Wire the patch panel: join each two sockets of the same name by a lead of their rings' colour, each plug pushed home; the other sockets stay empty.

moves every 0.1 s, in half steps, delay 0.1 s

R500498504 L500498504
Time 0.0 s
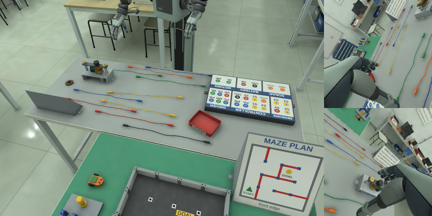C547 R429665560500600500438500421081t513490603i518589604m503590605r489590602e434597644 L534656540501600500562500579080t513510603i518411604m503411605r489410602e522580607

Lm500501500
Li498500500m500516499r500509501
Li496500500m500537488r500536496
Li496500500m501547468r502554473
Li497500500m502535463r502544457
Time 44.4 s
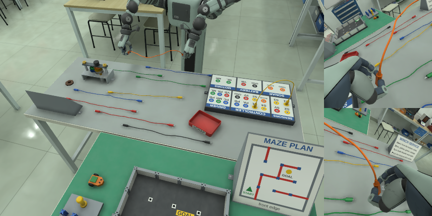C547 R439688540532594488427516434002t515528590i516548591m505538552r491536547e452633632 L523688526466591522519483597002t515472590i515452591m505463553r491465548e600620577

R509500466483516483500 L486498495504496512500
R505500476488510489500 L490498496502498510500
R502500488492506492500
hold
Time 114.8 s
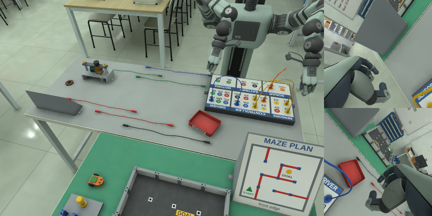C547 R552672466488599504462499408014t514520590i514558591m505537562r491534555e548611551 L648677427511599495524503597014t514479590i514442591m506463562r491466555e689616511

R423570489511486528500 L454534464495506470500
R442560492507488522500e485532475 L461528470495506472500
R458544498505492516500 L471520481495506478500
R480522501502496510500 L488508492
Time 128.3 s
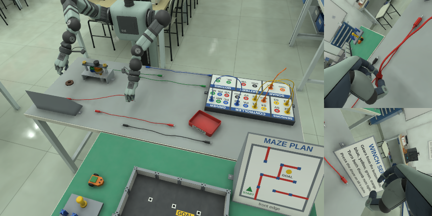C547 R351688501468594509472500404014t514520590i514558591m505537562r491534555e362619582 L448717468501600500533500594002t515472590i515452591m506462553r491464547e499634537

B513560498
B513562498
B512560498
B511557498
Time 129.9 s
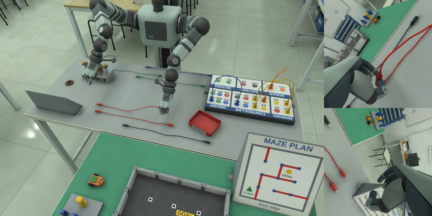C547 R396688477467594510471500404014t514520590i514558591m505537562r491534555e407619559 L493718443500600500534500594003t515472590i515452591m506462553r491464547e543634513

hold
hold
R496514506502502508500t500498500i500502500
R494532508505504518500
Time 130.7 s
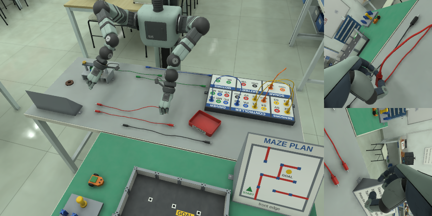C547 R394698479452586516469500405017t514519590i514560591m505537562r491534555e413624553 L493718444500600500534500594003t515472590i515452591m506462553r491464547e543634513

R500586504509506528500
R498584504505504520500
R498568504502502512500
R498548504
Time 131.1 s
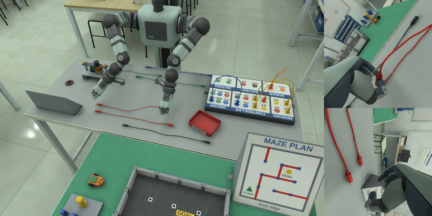C547 R394718479436573524465500407017t514519590i514560591m505537562r491534555e426641541 L493718443500600500534500594003t515472590i515452591m506462553r491464547e543634513

R500524504
R500508504
hold
hold
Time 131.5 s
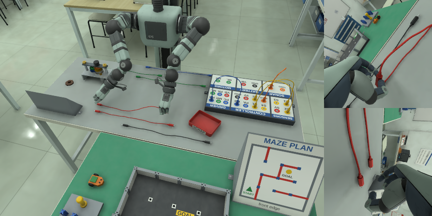C547 R394722479435572525464500407017t514519590i514560591m505537562r491534555e426643540 L493718444500600500534500594003t515472590i515452591m506462553r491464547e543634513

hold
hold
R496498502
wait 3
R500516504
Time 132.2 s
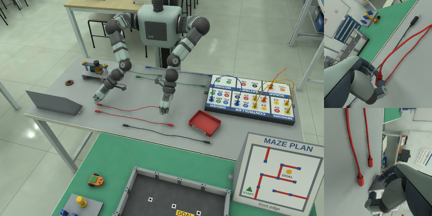C547 R393722479435572525464500407017t514519590i514560591m505537562r491534555e426643540 L493718444500600500534500594003t515472590i515452591m506462553r491464547e543634513

R498536504
R498544502
R498540502
R500532502
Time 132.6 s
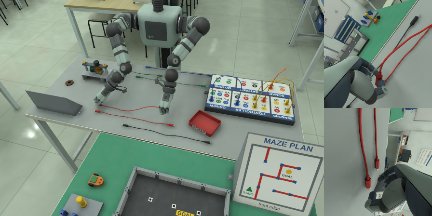C547 R393728479435572525464500407017t514519590i514560591m505537562r491534555e426648539 L493718444500600500534500594003t515472590i515452591m506462553r491464547e543634513

R500522504
hold
hold
R500502502t500500501
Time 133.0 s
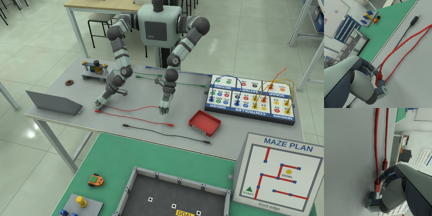C547 R393733479435572525464500407017t514519590i514560591m505537562r491534555e427651538 L493718444500600500534500594003t515472590i515452591m506462553r491464547e543634513

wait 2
Rt500499501
Rt501501501i500499501
Rt501505500i500496500
R498500504i500495500
hold
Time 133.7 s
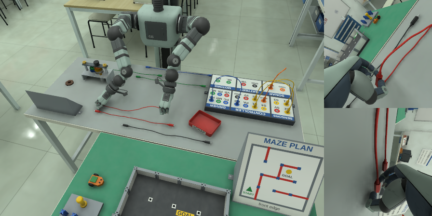C547 R393733479435572525464500407013t513522590i514557591m505537562r491534555e427651538 L493718444500600500534500594003t515472590i515452591m506462553r491464547e543634513

Ri501495500
hold
Rt501502500i501496500
Rt501502500i501496500
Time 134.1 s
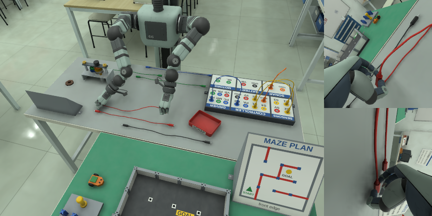C547 R393733479435572525464500407009t514524590i515554591m505537562r491534555e427651538 L493718444500600500534500594003t515472590i515452591m506462553r491464547e543634513

Rt500503500i500496500
Rt500503500i500496500
Rt500503500i500496500
Rt501501499i501498499
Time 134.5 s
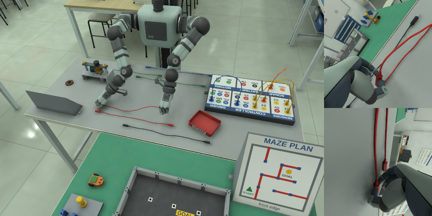C547 R393733479435572524464500407005t514526590i515550591m505537562r491534555e427651538 L493718444500600500534500594003t515472590i515452591m506462553r491464547e543634513

Rt502508496i502492496m500500498r500500498
Rt502514492i503487491m500500497
Rt502515492i503486491r500500498
R502492502t502516492i503485492m500500497r500500498
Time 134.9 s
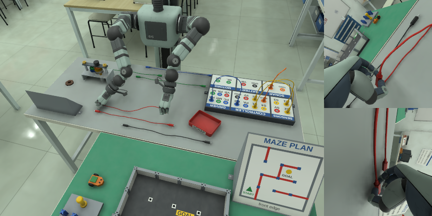C547 R393733479435572525464500407002t515528589i516548590m505537560r492534553e427651538 L493718444500600500534500594003t515472590i515452591m506462553r491464547e543634513

R504480502r500500498
R508462500t502513494i503487493m500500497r500500498e496480506 L500496502
R512446500500502496500t501508496i502491495r500500498 L500490504500502502500
R514426501497508486500t500505498i501494497m500500497r500500498 L502470504504506506500
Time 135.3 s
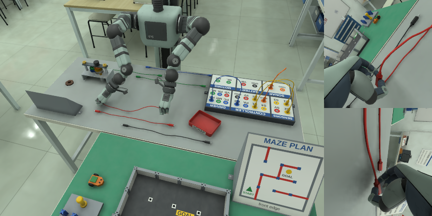C547 R395726479436573525464500407001t515529590i515548591m506537556r492534551e426647539 L493717443500600500534500594003t515472590i515452591m506462553r491464547e543633513

R518416507495512476500r500500498 L504450506510510508500
R520414511493516468500i501494496m500500498r500501498 L504432506512512511500
R516420511491516466500t500507497m500501498r500501498 L504428506512512511500
R514424511491518466500 L504430504512512511500
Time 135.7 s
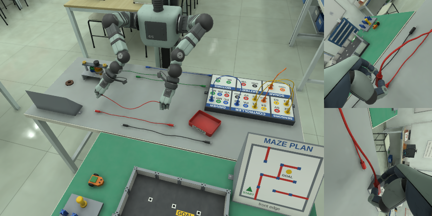C547 R400710480454585526455503411002t515528590i515548591m506537554r491535548e421633545 L494705444493599508542495591003t515472590i515452591m506462553r491464547e548629515

R516426511491518468500 L502438504512512509500
R516426509489518468500r500501499 L504440504512510509500
R516428509489518468500e483460531 L504436504512510509500
R514428511489520468500 L504434506514510509500
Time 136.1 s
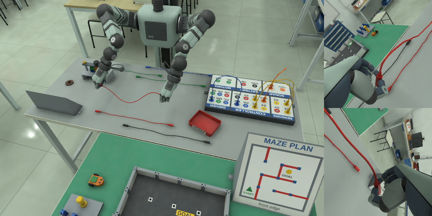C547 R404695481479595523445508417002t514528590i515548591m506538553r491536547e416623552 L494692445487597518549490587003t515472590i515452591m506462553r491464547e550626517

R517428513487518471500 L502434506514512509500
R516428511485518471500 L504436506514510509500
R516428511485520471500 L504438504514510509500
R516428511485520471500e491470532 L504442504512510508500
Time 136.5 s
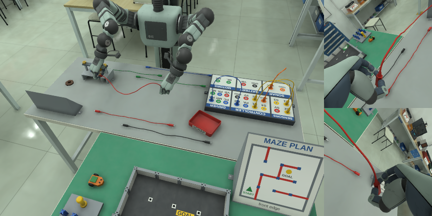C547 R408682483499599515438511423002t514528590i515548591m506538553r491536547e412618558 L495680446483594528556485582003t515472590i515452591m506462553r491464547e548625518

R518430511485520473500 L504444506512510506500
R523436513483520473500 L506444506514508507500
R529446515483520473500 L506448508514508507500
R541468520483520475500 L510468510510506506500
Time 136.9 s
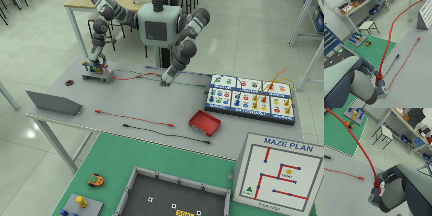C547 R414667484523597500429516432002t514528590i515548591m506538553r491536547e408611567 L496667447480590540563480576003t515472590i515452591m506462553r491464547e541626517

R557488528481520475500 L515488513506504502500
R567498531479522475500 L519498513504504502500
R565500529481520477500 L517498515504502502500
R553502524485516481500 L514498511504502502500
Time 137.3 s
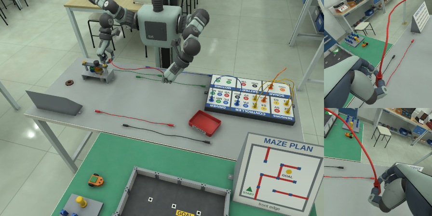C547 R426665488536592484423520439002t514528590i515548591m506538553r491536547e403610572 L499665448480588543565479573003t515472590i515452591m506462553r491464547e542625517

R539500516487512487500 L510500508
R520500509494508492500 L504500506
hold
R500500504
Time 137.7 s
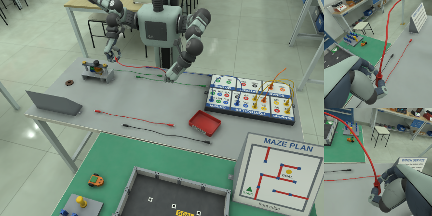C547 R433665491542587474420522444002t514528590i515548591m506538553r491536547e401610573 L501665449480587545565478572003t515472590i515452591m506462553r491464547e544625517

hold
hold
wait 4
B500501500
B499506500
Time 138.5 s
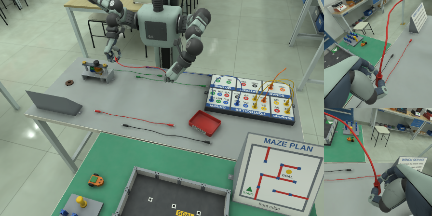C547 R433665491542587474420522444002t514528590i515548591m506538553r491536547e401610573 L501665450480587545565478572003t515472590i515452591m506462553r491464547e544625517

B497513500
L504500504 B495520500
B493526501
B491533501
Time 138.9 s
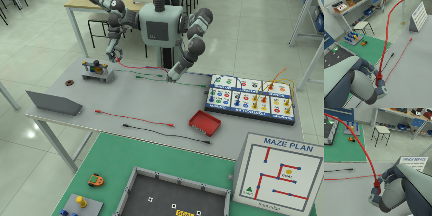C547 R439666490542587474420522444002t514528590i515548591m506538553r491536547e408610573 L506665449480587545565478572003t515472590i515452591m506462553r491464547e552625517

B490539501
B489544500
B488549501
B486554501
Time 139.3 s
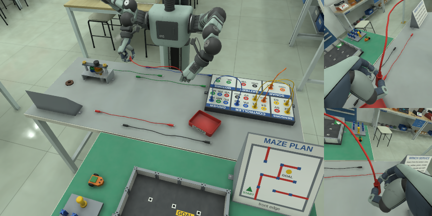C547 R454665490542587474420522444002t514528590i515548591m506538553r491536547e422610572 L522665449480587545565478573003t515472590i515452591m506462553r491464547e565625517

B485558501
B484561501
B484564501
B483567501
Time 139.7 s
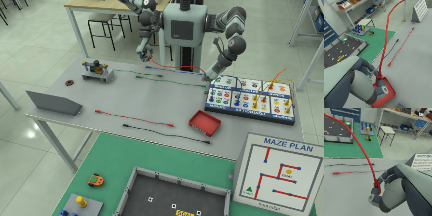C547 R479665489542587475420522444002t514528590i515548591m506538553r491536547e446610571 L547665448480587545565478573003t515472590i515452591m506462553r491464547e590625516

B483569501
B482570501
B482571501
B482571501
